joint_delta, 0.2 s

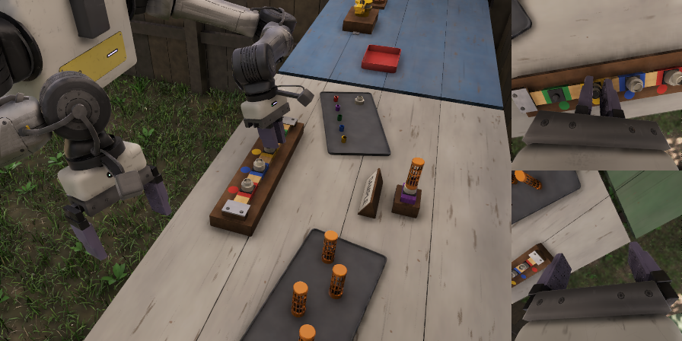R joints 87 77 -75 130 80 -94 -109, 420 -372 204, 29 -11 -95, -35 -94 0, 94. L joints 68 29 -76 117 -123 93 64, 479 58 76, 30 -10 -95, -31 -95 1, 15. Torso joints 249. Camera 728 -689 628, -28 72 -63, 93 36 0

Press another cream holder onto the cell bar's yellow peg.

R501501501501502498499500 L489500490496484490500493 T499
